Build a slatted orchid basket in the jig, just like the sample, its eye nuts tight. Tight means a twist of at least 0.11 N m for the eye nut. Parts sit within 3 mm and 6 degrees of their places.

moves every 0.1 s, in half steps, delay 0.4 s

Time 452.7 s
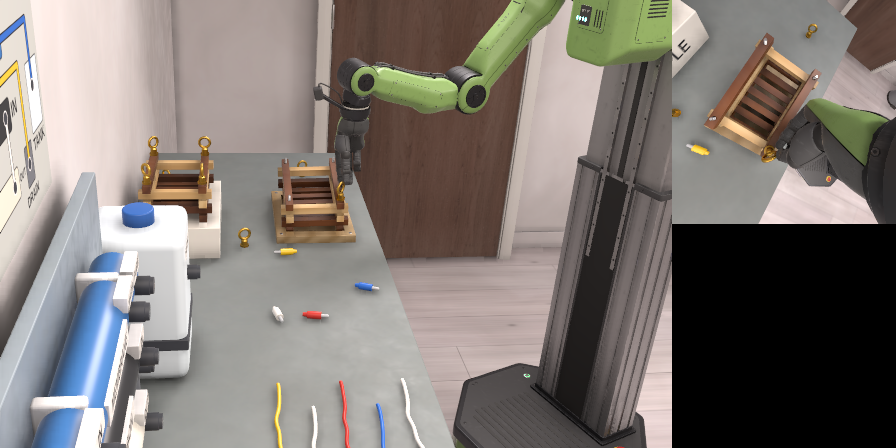C525 R511657649505582443492557581000t515544622i521555626m504549622r490540566e575617689

Rt506483501i500501500
Rt508489501
Rt507494501
Rt501507501
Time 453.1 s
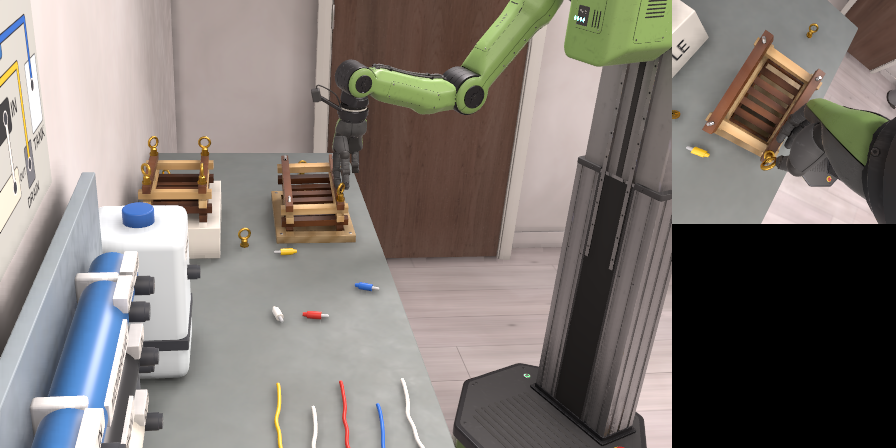C525 R510659649505582443492557582023t510528623i524566625m506565625r490540566e575617689

Rt498511500
R498498502t497510500
R496498502
R496498502
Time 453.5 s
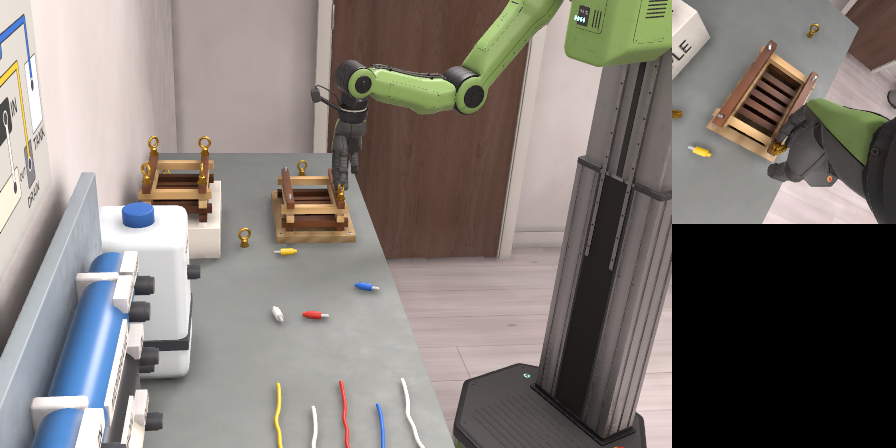C525 R510659649504582443492557582036t518515624i524567625m506567626r490540566e575616689

R498500502500500500500t500501500
hold
hold
hold
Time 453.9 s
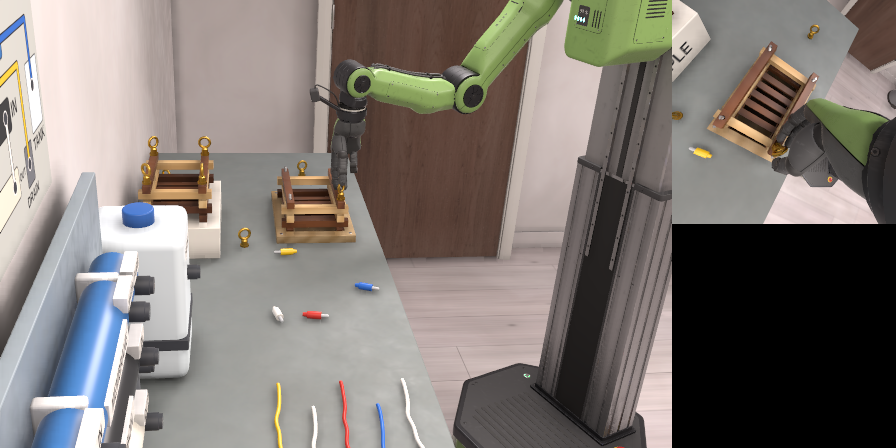C525 R509658649504582443492557582025t515526625i524567625m506567626r490540566e575616689

R500498498500496500500
R498500498500474500500
R496500496502452498500
R494500496502440498500
R494500496502438498500
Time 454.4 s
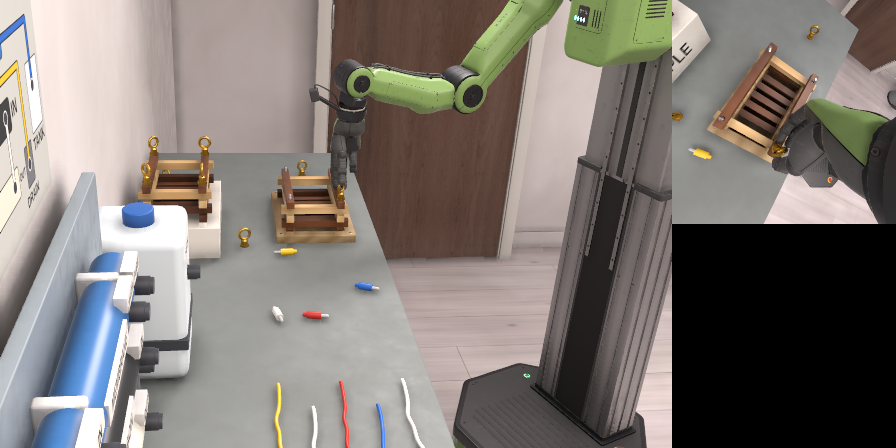C525 R509658649504582443492557582025t515527625i524567625m506567626r490540566e575616689

R496500494502438498500
R496500494502438498500
R496498494500438498500
R496500494500442498500
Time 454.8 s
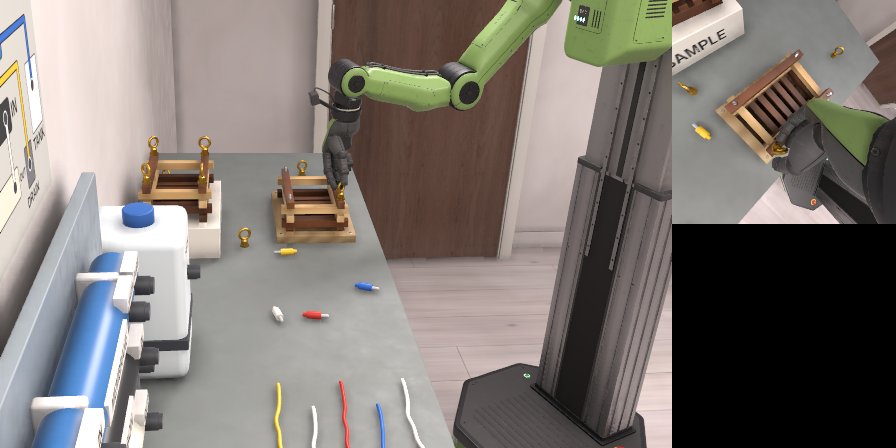C525 R509658649524583449465556575025t515527625i524567625m506567626r490540566e572614689

R498500494500456498500
R500500496500472498500
hold
R502500500500496500500
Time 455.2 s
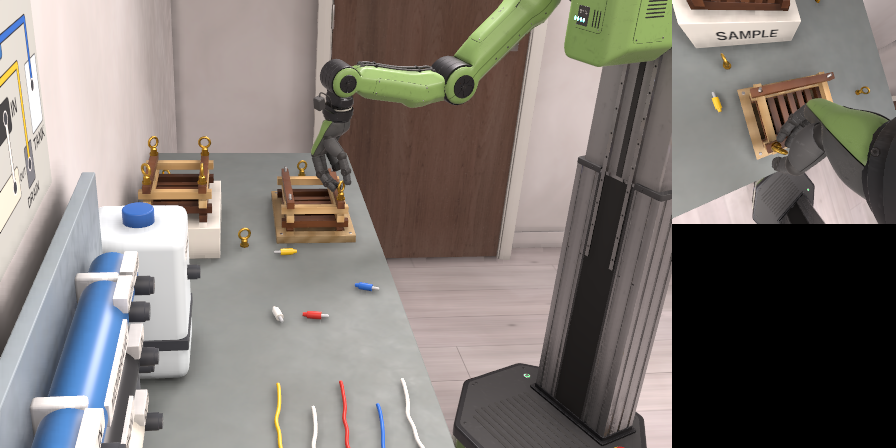C525 R509658648545582466436557552025t515527625i524567625m506567626r490540566e569611687

hold
R500500500
Rt501508500i497493500m498493500
Rt501514499i498493500m498491499
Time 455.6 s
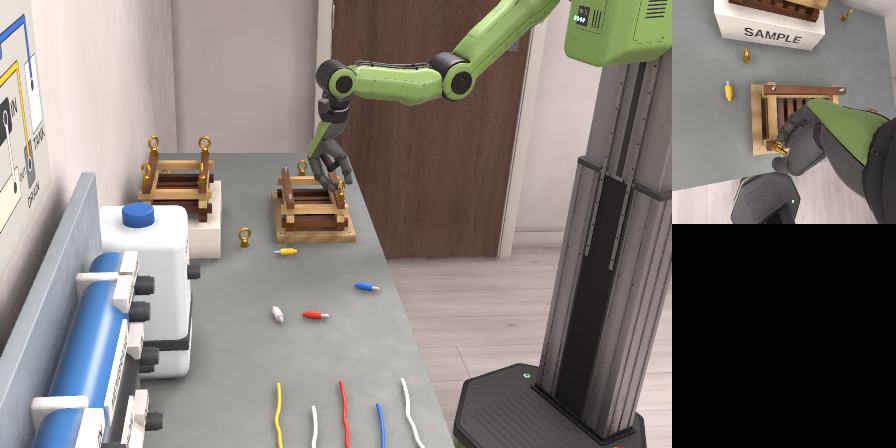C525 R509658648552582474429557541025t515527625i524567625m506567626r490540566e567608686

Ri499493500m499490499
Ri499493499m500492498
Rt500510498i499494500m500491498
Rt501515496m500488496
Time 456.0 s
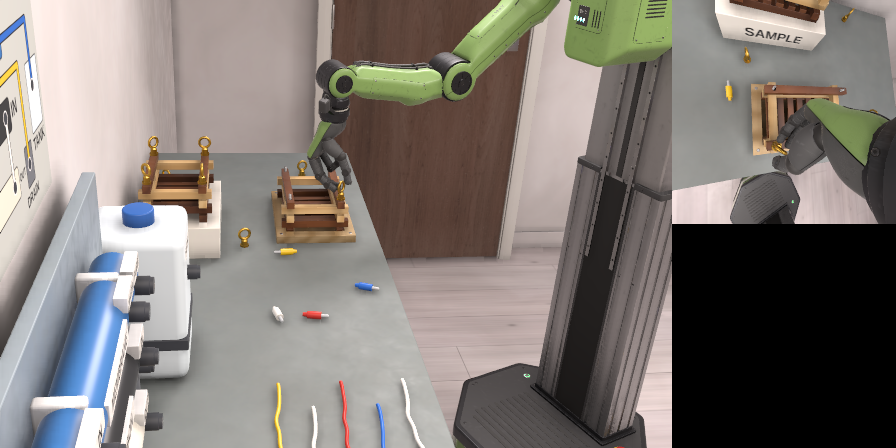C525 R509658648552582475429557540017t516531625i522563626m505563626r490540566e567608686

Rt501519494i500497500
Rt501523492i500496499
Rt501527489i501495498
Rt501528489i500494498
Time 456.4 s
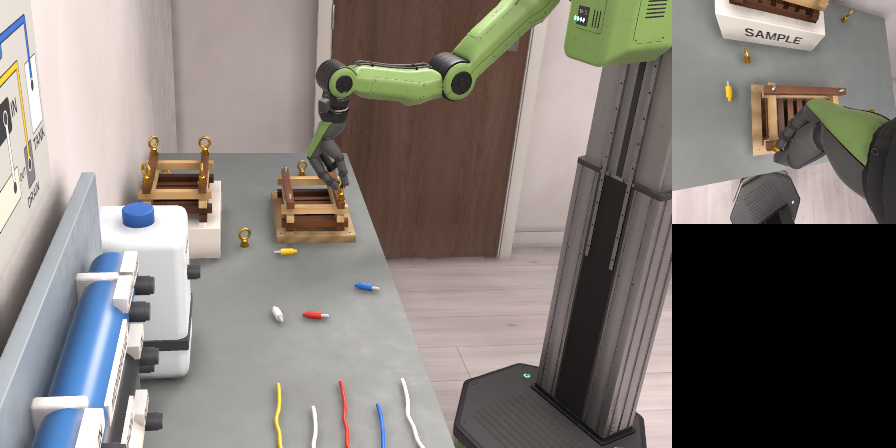C525 R509658648551582475429557540006t516536625i521556626m504557626r490540566e567608686

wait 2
R502502500500510500500
R502504502500520500500
R502504504500538500500
R504504504500554500500
R506504504500562502500
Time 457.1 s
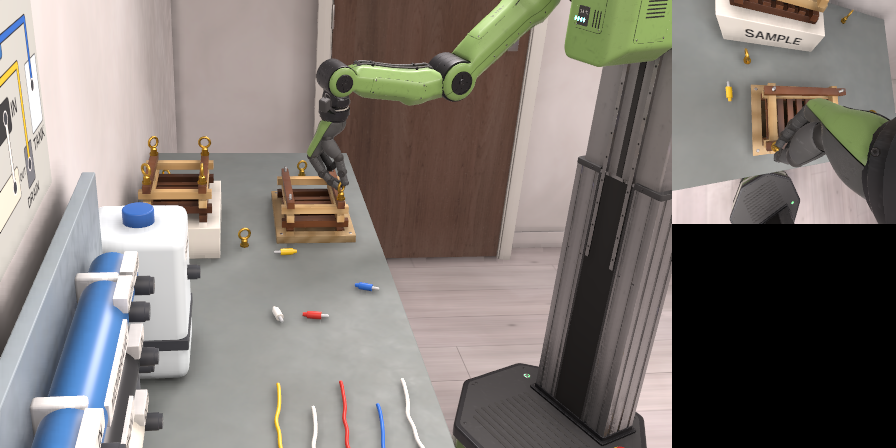C525 R509658648551582475428557540004t516537625i521555626m503558627r490540566e567608686

R506504504498564502500t499510496i500503500
R508504504498564500500t501515493i500506501
R508504502498564500500t502517492i500505501
R508502498498554500500t505524489i500501500
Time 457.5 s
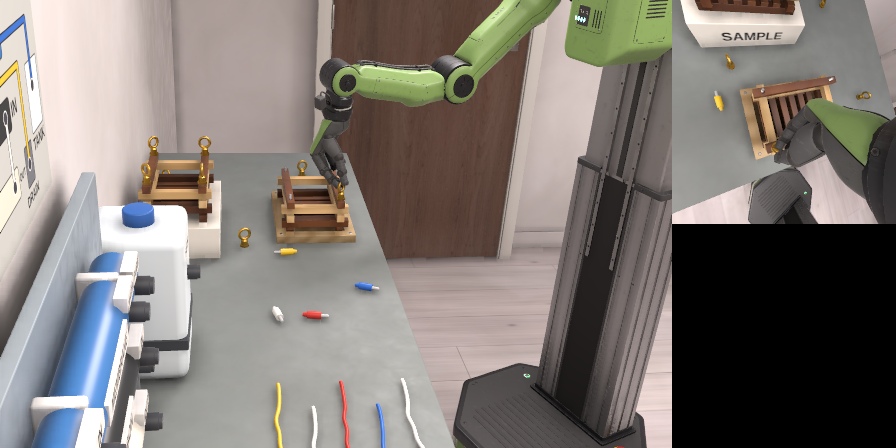C525 R508658649542583463439556556005t514536626i521552625m503558627r490540566e569611688

R506500496498544502500t508532485i500498500
R500500498498534502500t509527488i500496500m501495498
R498502500498526500500
Rt504498504i499493498
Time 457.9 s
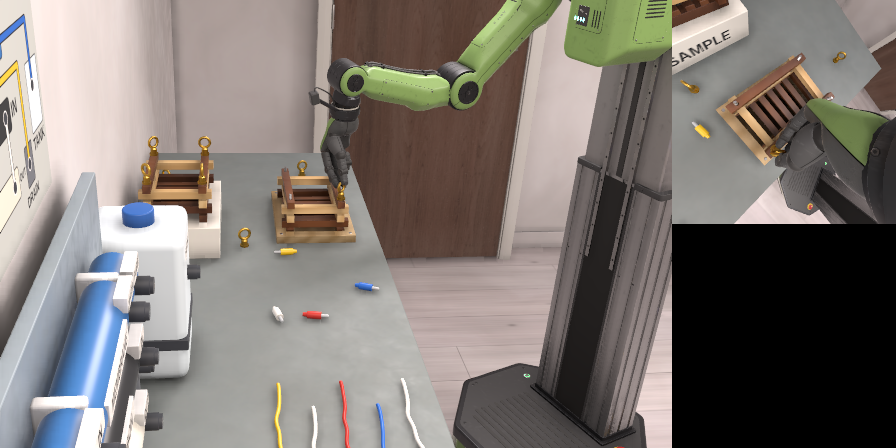C525 R509658650520583448470556577010t511533625i521556626m503558626r490540566e573615690

R496502502500506500500t507500503
Rt509501502
Rt510504500i499495498
Rt511508497i499495498
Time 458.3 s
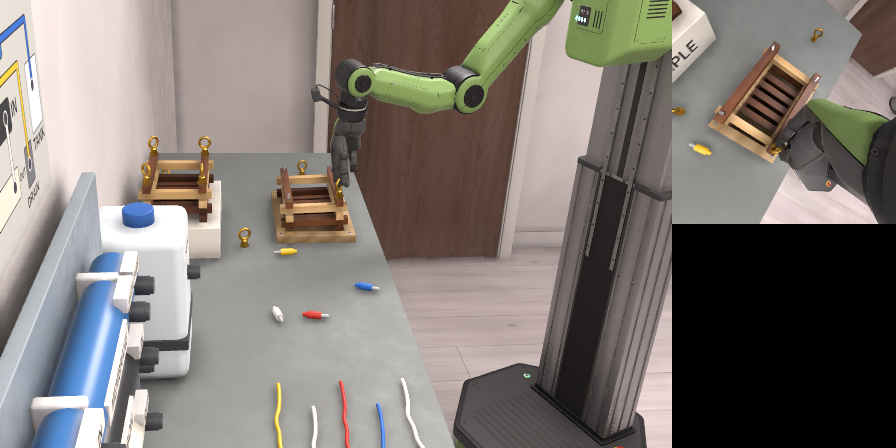C525 R510658649505582443489557581000t511544622i522558627m504551624r490540566e575616690

Rt507509497i499496498m500498499
Rt503502500i500498500m500499500
Rt499499501i500501500m500501500
Rt500497500i500502500m500503500
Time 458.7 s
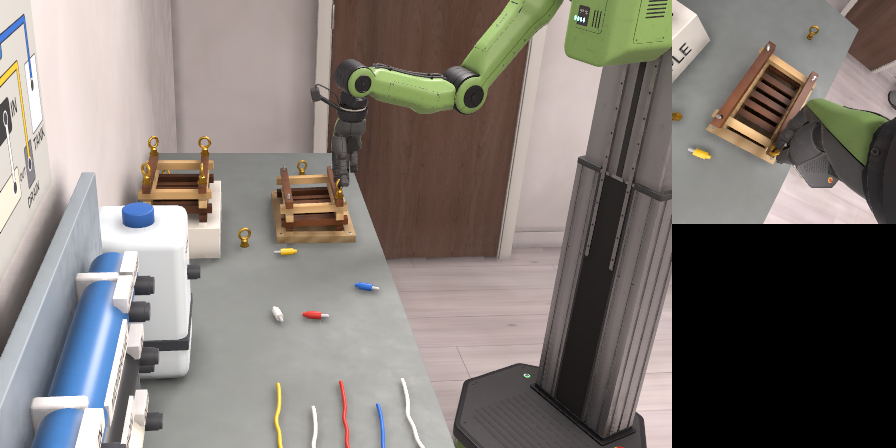C525 R509658650504582443492557582000t512537626i522555626m504548623r490540566e575617690

Rt501497500i500504500m500504500
Rt501496500i500505500m499505501
R496498498500500500500t503489499i500513500m500516502
Rt503492499i501513499m501520502
Rt503496499i501506500m502520502
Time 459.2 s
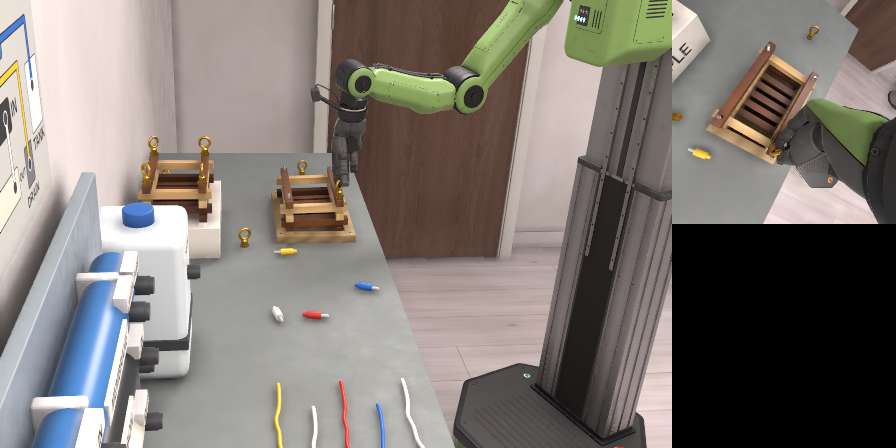C525 R509658650504582443492557582001t510536626i522556626m504549623r490540566e575617690

Ri501499500m502511500
Ri501497500m502499500
Rm501493500
hold
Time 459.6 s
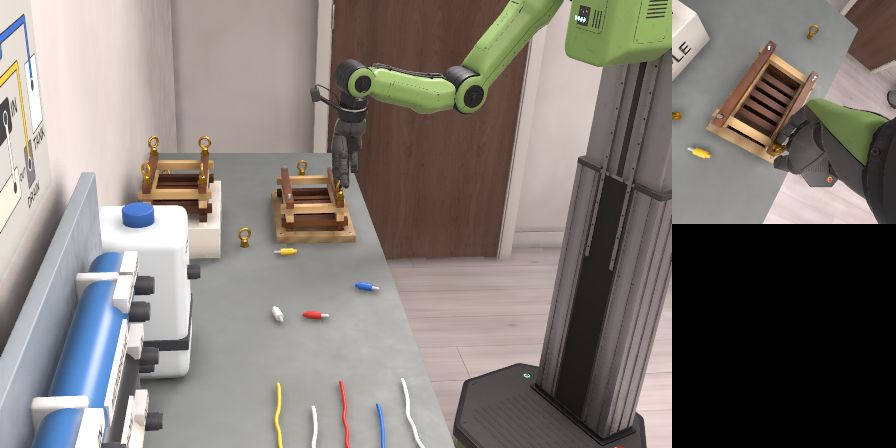C525 R510658649504582443492557582024t513527625i522567625m504564625r490540566e575616690

R500500500
hold
hold
hold
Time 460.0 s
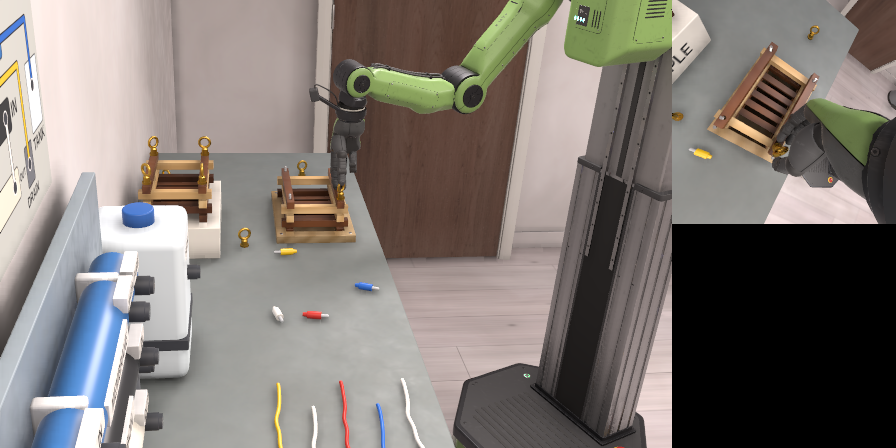C525 R509658649504582443492557582027t515527624i523567625m507570625r490540566e575616690

R500500500500496500500
R496500496500476500500
R492500492502454498500
R492500492502442498500
R494500492502438498500
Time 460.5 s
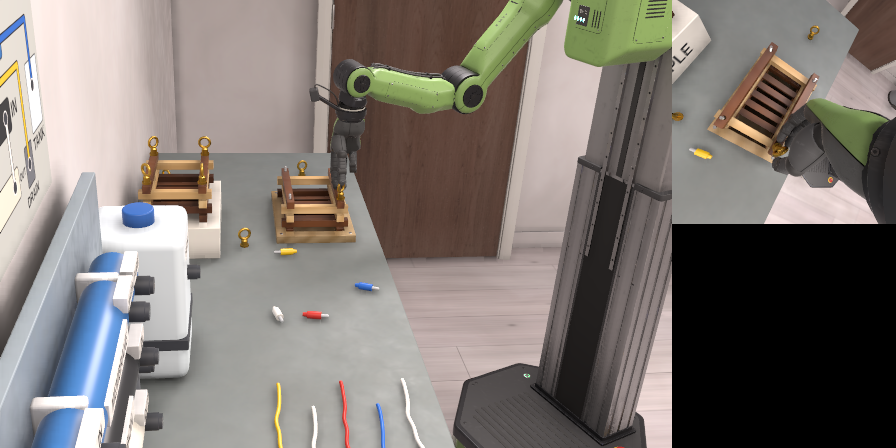C525 R509658649504582443492557582025t515527624i523567625m506567625r490540566e575616690

R496500494502438498500
R496500494502438498500
R496498494500438498500
R498500494500438498500
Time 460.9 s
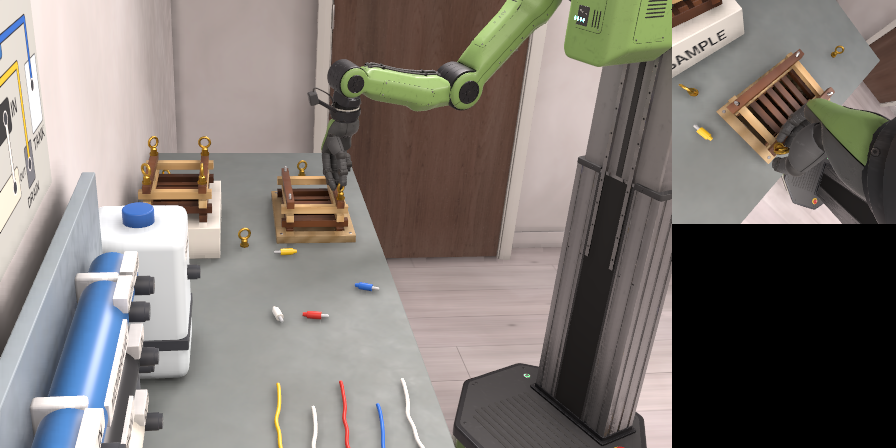C525 R508658648523582448466557575025t515527624i523567625m506567625r490540566e572614689

R498500494500452498500
R500500496500472498500
R500498498500488500500
R502500500500496500500
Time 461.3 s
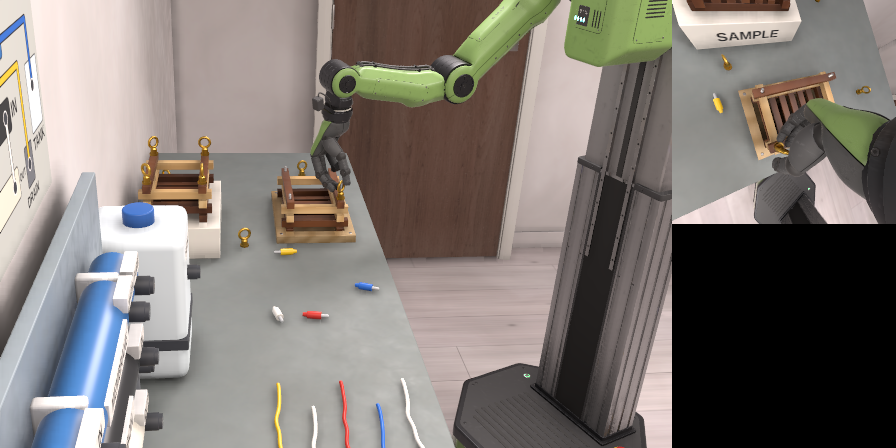C525 R508658648545582465437557553025t515527624i523567625m506567625r490540566e569610687

hold
hold
hold
hold
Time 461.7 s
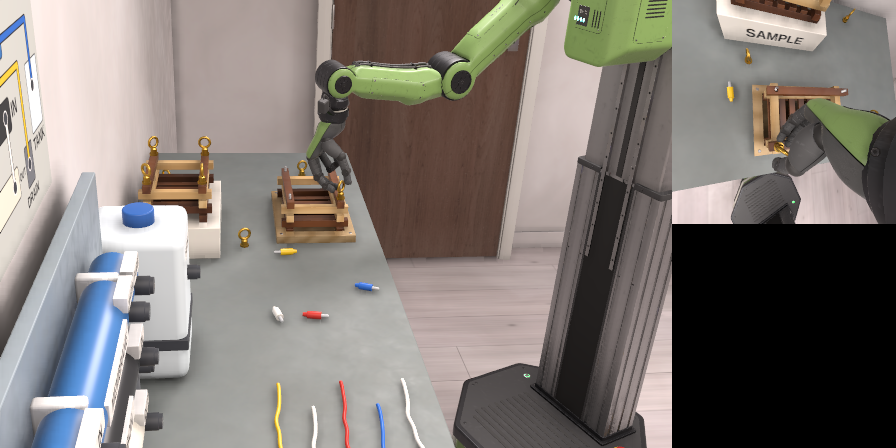C525 R508658647552582475428557540025t515527624i523567625m506567625r490540566e567608686

hold
R502500498
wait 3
Rt501512500i498493500m497491500
Rt502514499
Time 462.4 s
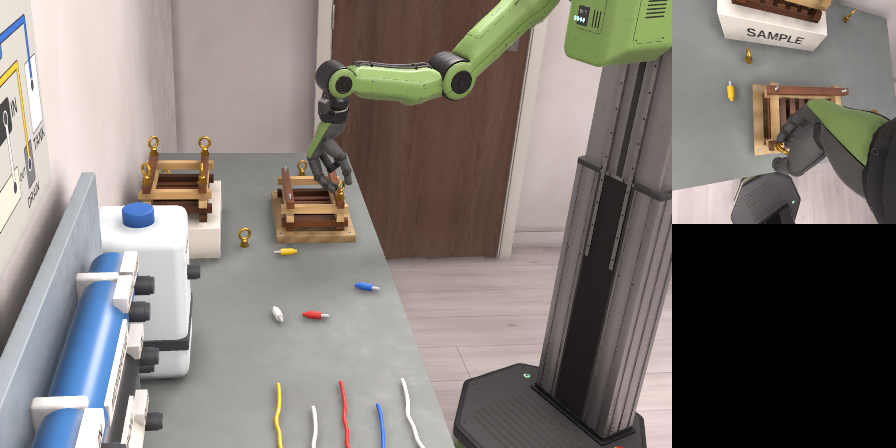C525 R509658647552582475429558540025t515527624i523567625m506567625r490540566e567608686

Rt501512499i498493500m499490499
Ri499493499m500489497
R502500500t500508499i499493500m501489497
Rt500512497i500493499m501489496
Rt500517495i500493499
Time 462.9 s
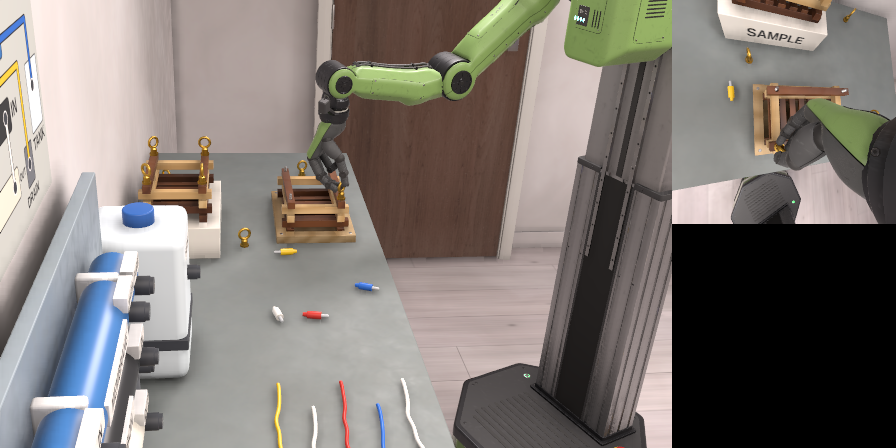C525 R509658647552582474429558540009t516537624i522561626m504560626r490540566e567608686

Rt501521492i500490497
Rt500521492i499489497
Rt499522491i499489496
hold
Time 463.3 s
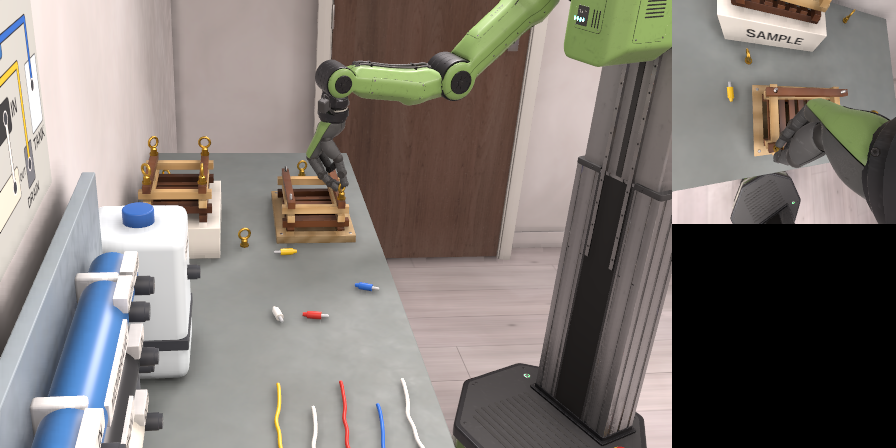C525 R508658647551582475428557540005t516537626i522557627m504557626r490540566e567608686

hold
R504502498500508500500
R506500500500518500500
R506500502500536500500
R508502502500554500500
R508502504500564502500t497509496i499492497
R510504504498566502500t499514495i499495499m500488495
